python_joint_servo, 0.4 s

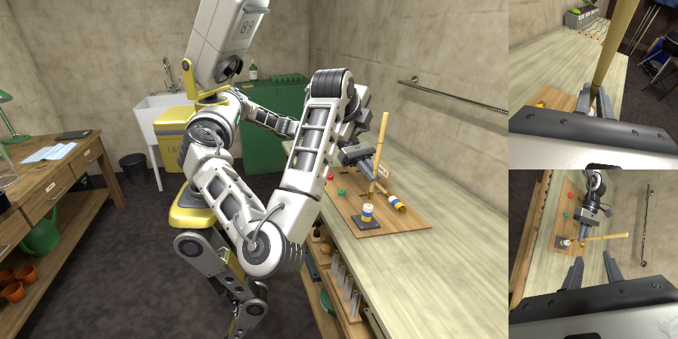R joints 64 56 -25 123 -85 83 -77, 419 -159 394, 46 63 -62, 46 43 78, 36. L joints 50 28 -56 96 -107 41 -18, 529 -41 190, 38 -82 -42, -91 -42 0, 13. Torso joints 409. Base. Camera 225 -748 627, -9 87 -49, 100 6 -7
right.servo_j([1.114, 0.982, -0.430, 2.144, -1.484, 1.441, -1.341])
right.gripper.move(0.036)
left.servo_j([0.880, 0.482, -0.975, 1.670, -1.874, 0.710, -0.310])
left.gripper.move(0.013)
torso.move(0.409)
base.move(0.000, 0.000, 0.000)

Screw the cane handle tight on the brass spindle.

right.servo_j([1.301, 0.778, -0.659, 2.029, -1.578, 1.653, -1.774])
left.servo_j([0.880, 0.482, -0.974, 1.670, -1.872, 0.710, -0.311])
left.gripper.move(0.000)
